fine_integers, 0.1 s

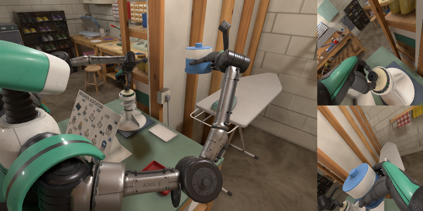R 624 -151 523, 8 93 -37, 100 -9 -1, 91, tips 15 -11 123, 20 95 126, 3 95 126, -13 93 122, -28 94 107. L 586 328 270, 0 0 -100, -13 -99 0, 16, tips 14 -25 124, 15 -68 126, 7 -43 73, -10 -40 65, -21 -39 59. Base. Camera -12 -541 738, 61 61 -50, 71 -71 0
62434,-15124,52287,-15614,-14167,-10471,9103,1464,-1078,12342,1999,9542,12618,324,9509,12618,-1303,9285,12199,-2784,9408,10732,58621,32779,26962,-31318,2015,-60,1625,1432,-2455,12428,1540,-6825,12580,669,-4335,7323,-1008,-3975,6533,-2118,-3943,5871,0,0,0

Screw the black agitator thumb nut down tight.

62414,-15186,52311,-15603,-14157,-10478,7621,1615,2423,12739,1986,7565,12722,393,8321,12520,-1291,8904,12223,-2783,9491,10740,58631,32662,27046,-31307,2042,-27,125,1632,-3155,12328,1640,-6025,12380,669,-4335,7023,-1009,-3979,6291,-2096,-3939,5672,0,1,-2
